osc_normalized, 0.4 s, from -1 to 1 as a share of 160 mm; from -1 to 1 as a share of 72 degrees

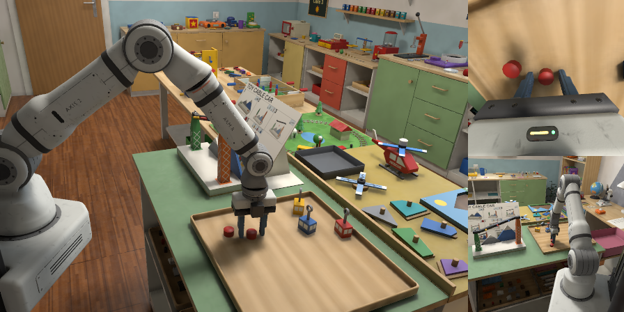R 266 -526 22, 0 0 -100, 39 -92 0, 48. Base. Camera -596 -618 668, 89 15 -43, 19 -98 4

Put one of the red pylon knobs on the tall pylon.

[0.000, 0.000, 0.002, 0.000, 0.000, 0.000, 1.00, 0.000, 0.000, 0.000]
